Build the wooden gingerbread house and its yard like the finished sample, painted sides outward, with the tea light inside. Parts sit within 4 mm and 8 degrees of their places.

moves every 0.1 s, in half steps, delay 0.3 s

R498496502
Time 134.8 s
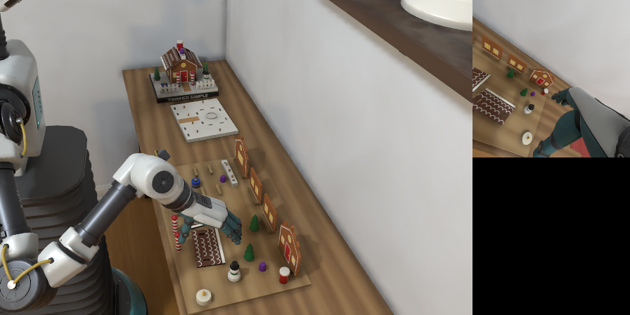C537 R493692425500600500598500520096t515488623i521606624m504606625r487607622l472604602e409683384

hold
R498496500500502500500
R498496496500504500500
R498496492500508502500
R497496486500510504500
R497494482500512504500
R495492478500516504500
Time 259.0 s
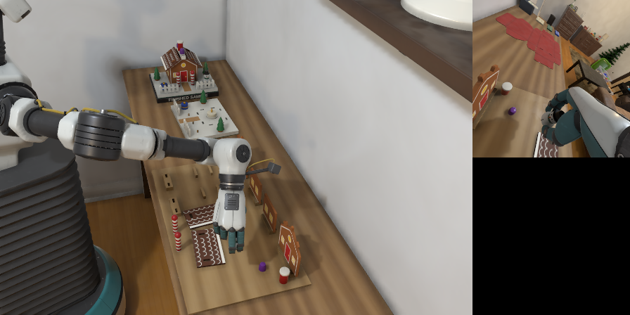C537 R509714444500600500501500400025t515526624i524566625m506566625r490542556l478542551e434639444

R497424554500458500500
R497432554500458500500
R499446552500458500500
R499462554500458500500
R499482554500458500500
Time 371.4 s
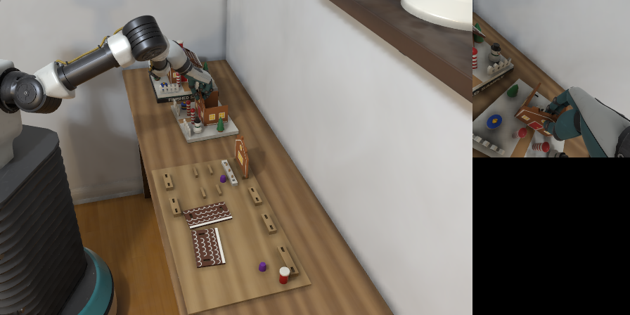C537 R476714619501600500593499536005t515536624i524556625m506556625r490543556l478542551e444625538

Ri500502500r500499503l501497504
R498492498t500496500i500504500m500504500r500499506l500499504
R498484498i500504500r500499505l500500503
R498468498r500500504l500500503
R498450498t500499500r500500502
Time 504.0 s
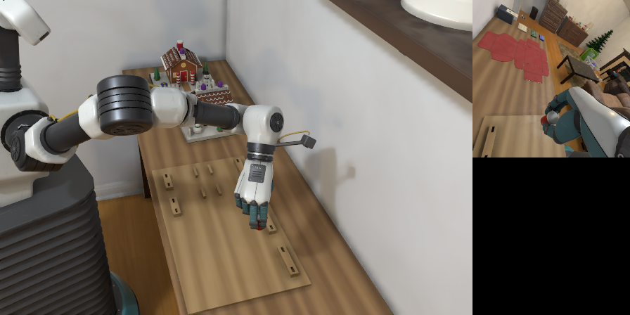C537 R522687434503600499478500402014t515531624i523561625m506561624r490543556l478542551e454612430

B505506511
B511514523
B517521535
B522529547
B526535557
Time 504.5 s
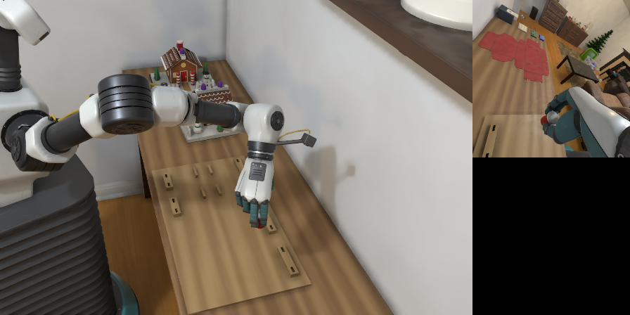C537 R523687437503600499479500402014t515531624i523561625m506561624r490543556l478542551e454612433

B529540566
B531543571
B533547576
B535549579
B535549580
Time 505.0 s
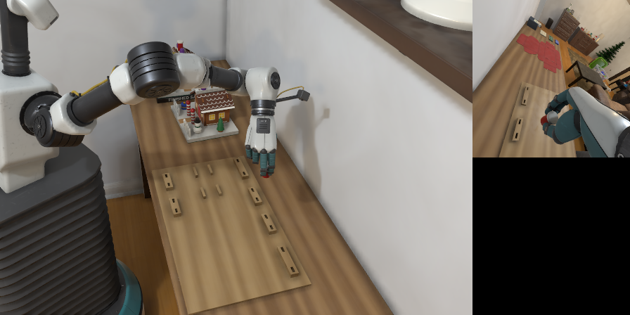C537 R528687489503600499497500400014t515531624i523561625m506561624r490543556l478542551e462611472

B534548579
Rt501513496m500495498 B532546575
B530543570
B527538562
B524532553
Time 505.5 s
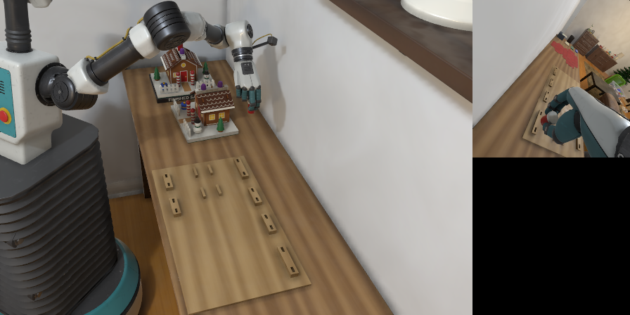C537 R518687569503600500526499403014t515531624i523561625m506561624r490543556l478542551e459612533

B519525542
B514518531
B508510518
hold
hold
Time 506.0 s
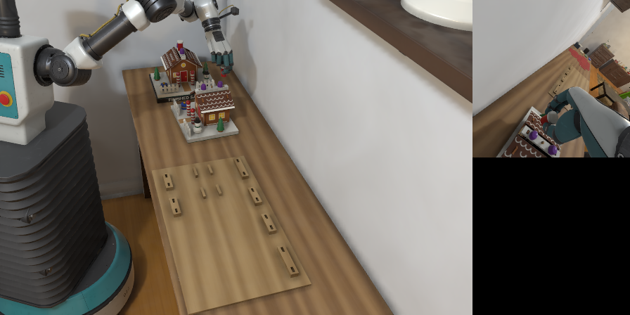C537 R496687625503600501546499411014t515532624i523561625m506561625r490543556l478542551e446612577

hold
hold
hold
hold
hold
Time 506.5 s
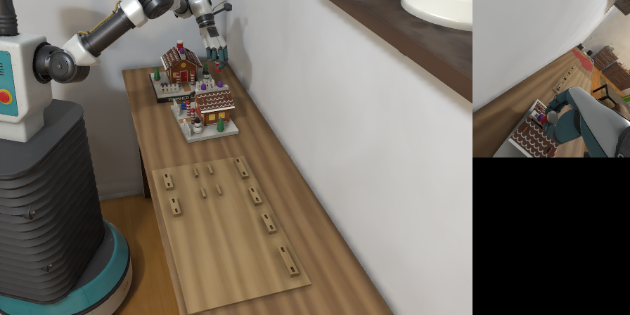C537 R492687632503600502548500413014t515532624i523561625m506561625r490543556l478542551e444612583

hold
R493498490500504500500
R485500481498508500500
R480508471498514500500
R476516465498518500500
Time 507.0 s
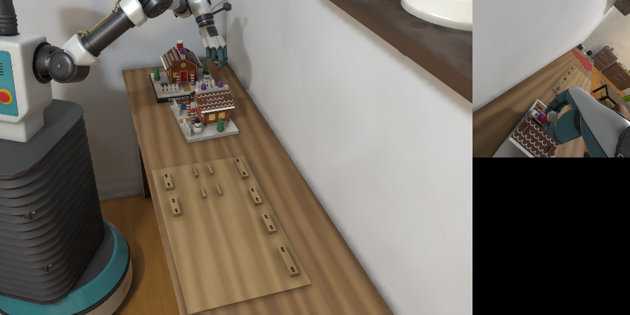C537 R492687632503600501548500413014t515532624i523561625m506561625r490543556l478542551e443612584

R476524465498518500500
R480528471498514500500
R487530481498508500500
R492526492
R496516498500502500500
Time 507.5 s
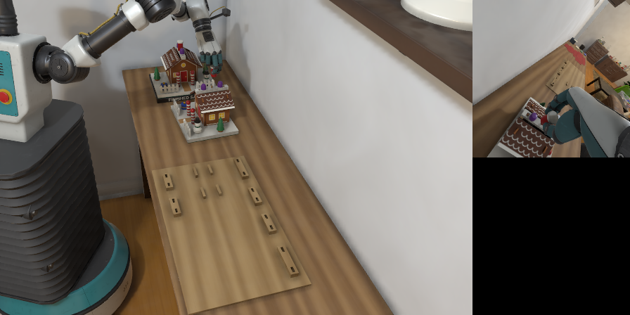C537 R488691626503600500538498408014t515532624i523561625m506561625r490543556l478542551e446614579

R498508498
R498500498
hold
hold
hold
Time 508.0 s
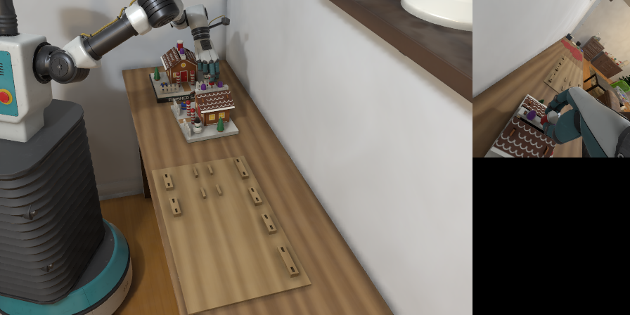C537 R486697624503600499534498406014t515532624i523561625m506561625r490543556l478542551e448617578

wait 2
R498498498500500498500
R498498498500500496500
R496500498
hold
R498500500
R498500500
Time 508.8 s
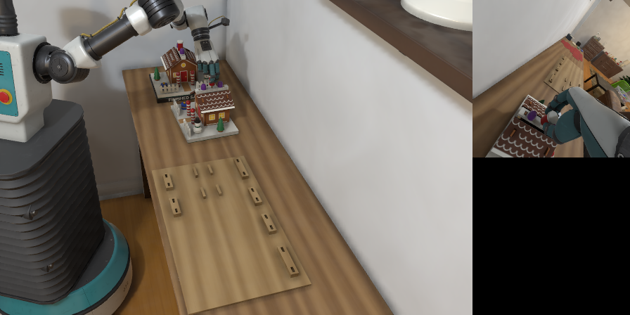C537 R486697624505600499534497406014t515532624i523561625m506561625r490543556l478542551e448617578

R498502498
R496502498
R498504498
R498504498
R498506498
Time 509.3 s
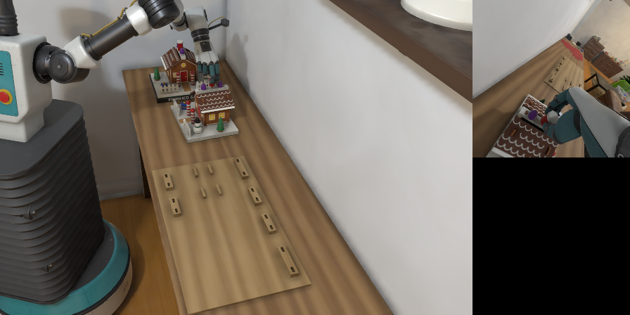C537 R486698624505600499534497406014t515532624i523561625m506561625r490543556l478542551e449618578

R496506498
R498504498
R498500498
hold
hold
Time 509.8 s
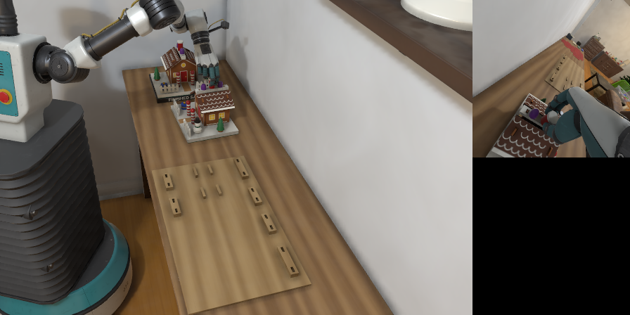C537 R486701624505600499534497406014t515532624i523561625m506561625r490543556l478542551e449619579

Rt500506498i500496499m500497499
Rt499500500i500499500m500499500
Rt500498500i500502500m500502500
Rt500496500i500505500m500504500
Rm500504500
Rr500499501l500500501
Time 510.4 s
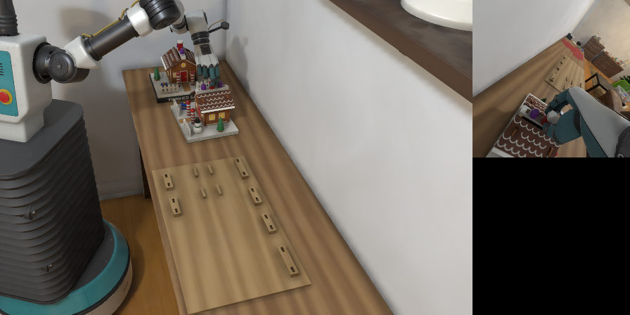C537 R486701624505600499534497406016t515531624i524561625m506562625r490543556l478542551e449619579

Ri500502500m500502500r500498504l501498503
Rt500499500i500502500r500499503l501497504
R496492498t500495500i500506500m500505500r500499506l501498505
R496484498r500499505l500499504
R498468500r500500504l500500503
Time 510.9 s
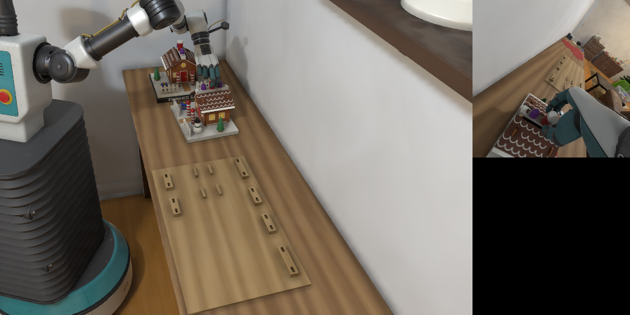C537 R486701624505600499534497406024t515527624i524566625m506566625r490542557l478541552e449619579

R498448500m500502500r500500502
R498432498t501488500i500511500m500512500r500500502l500500502
R496422498t501487500i500512500m500513500
R496428498
R496446498t500496500i500504500
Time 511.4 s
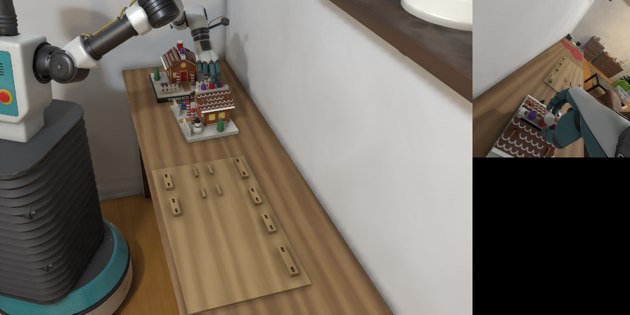C537 R486696624505600499534497406034t514522624i524572625m506571625r490541564l478539558e448617578

R498468498
hold
R498494500
hold
hold
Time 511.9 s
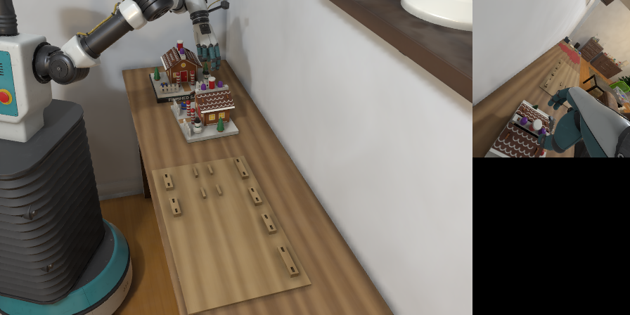C537 R486682624505600499534497406060t515510624i524584625m506584625r490541566l478539560e444611576

hold
hold
hold
hold
hold
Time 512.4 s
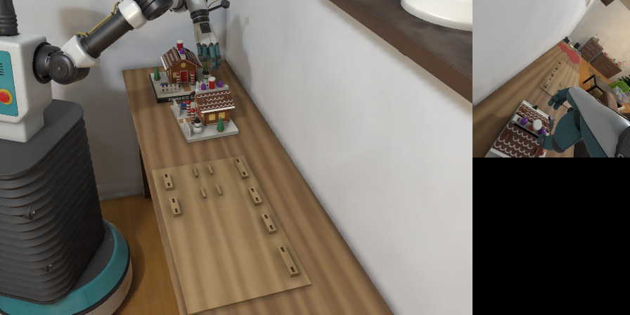C537 R486681624505600499534497406060t515510624i524584625m506584625r490541566l478539560e444611576

hold
hold
hold
hold
hold
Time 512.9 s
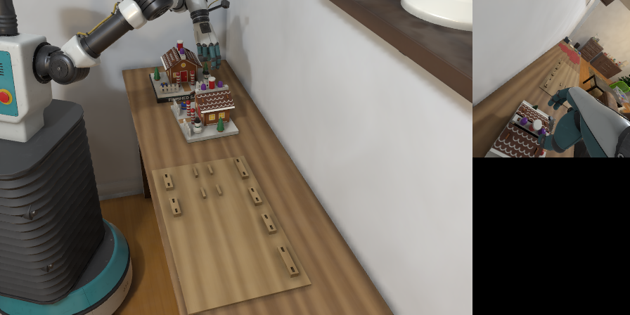C537 R486681624505600499534497406060t515510624i524584625m506584625r490541566l478539560e444611576

done
